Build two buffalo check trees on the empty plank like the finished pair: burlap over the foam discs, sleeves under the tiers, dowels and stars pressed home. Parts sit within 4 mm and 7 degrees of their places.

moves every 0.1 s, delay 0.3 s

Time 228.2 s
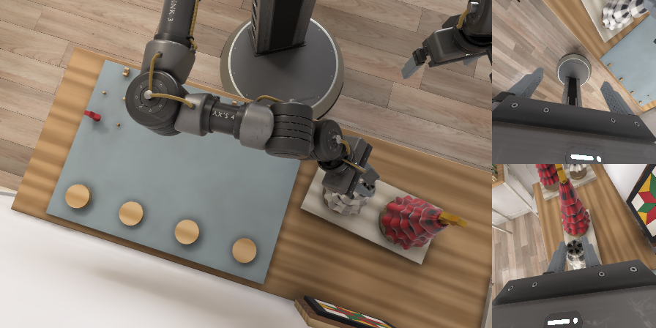C581 R572727274564570470457501410029e467685306 L596696327500600500402500478110e627599382

R500519501
R500525500
R500523500
R499519500
R499514501
R500508500
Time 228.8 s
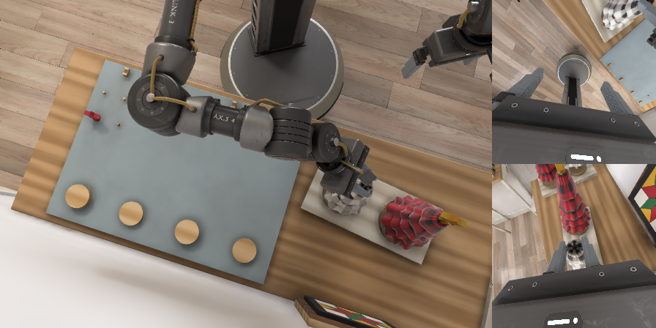C581 R572733274564570470457501410029e467689306 L596696327500600500402500478110e627599382

hold
hold
R500501500500500501500
hold
hold
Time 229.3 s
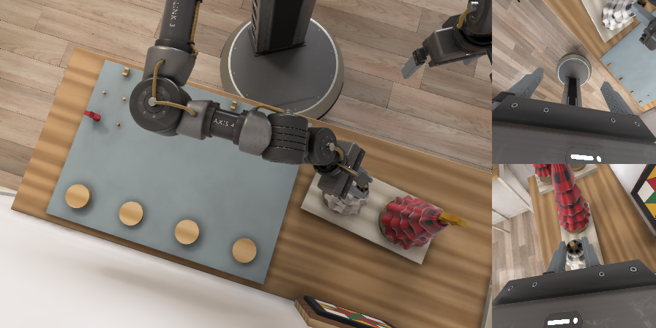C581 R572739274565570470457501410029e467693307 L596696327500600500402500478110e627599382

R500501501500500500517
hold
hold
hold
hold
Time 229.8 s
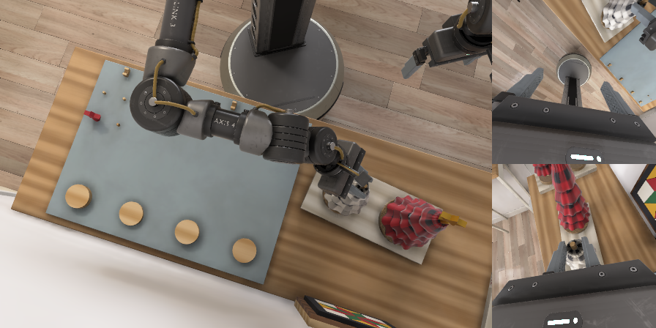C581 R572739274564570470457500410032e467693307 L596696327500600500402500478110e627599382

R500499500
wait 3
R490493505
R478486510
R465482515
R457486517
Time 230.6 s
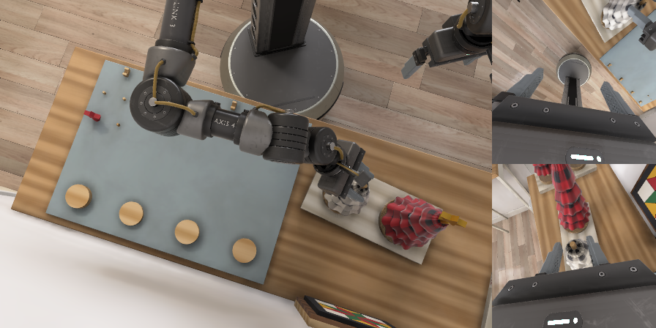C581 R572740274564570470457500410046e467693307 L596696327500600500402500478110e627599382

R452495518500499500500
R449505517501498501500
R447512517e450501526
R447513517501499501500
R446513517501499501500
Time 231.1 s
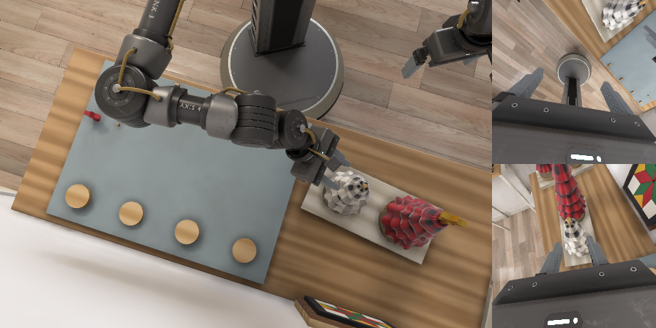C581 R555734281564570469457500410046e450690312 L596696327500600500402500478110e627599382

R446512517500498501500
R446513517500498501500
R447513517
R446513517501499501500
R447512517501499501500
